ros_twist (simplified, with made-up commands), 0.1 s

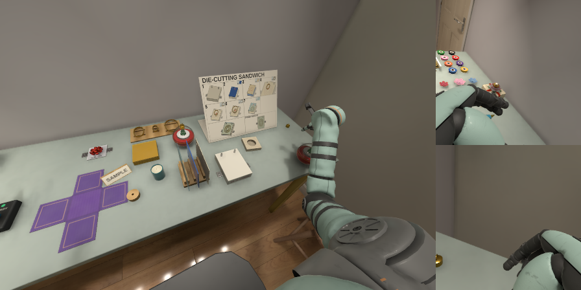R 443 -660 111, 50 -8 -87, -15 -99 0, 21, tips 14 16 105, 12 62 105, 6 36 59. L 374 286 452, 76 -47 -44, -43 -88 20, 81, tips 13 10 103, 18 -89 104, 3 -89 105. Base. Head -24 38. Camera 158 -36 529, 60 -32 -73, -41 -91 7

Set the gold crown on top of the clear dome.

right_twist: {linear: {x: 0.182, y: -0.077, z: -0.067}, angular: {x: 0.00, y: 0.00, z: 0.00}}
right_gripper: {position: 0.022}
right_thumb: {thumb_x: -0.007, thumb_y: 0.011, thumb_z: 0.001}
right_index: {index_x: 0.000, index_y: 0.000, index_z: 0.000}
right_middle: {middle_x: 0.000, middle_y: 0.000, middle_z: 0.000}
left_twist: {linear: {x: 0.000, y: 0.000, z: 0.000}, angular: {x: 0.00, y: 0.00, z: 0.00}}
left_gripper: {position: 0.081}
left_thumb: {thumb_x: 0.000, thumb_y: 0.000, thumb_z: 0.000}
left_index: {index_x: 0.000, index_y: 0.000, index_z: 0.000}
left_middle: {middle_x: 0.000, middle_y: 0.000, middle_z: 0.000}
cmd_vel: {linear: {x: 0.000, y: 0.000}, angular: {z: 0.00}}
head: {pan: 0.00, tilt: 0.00}
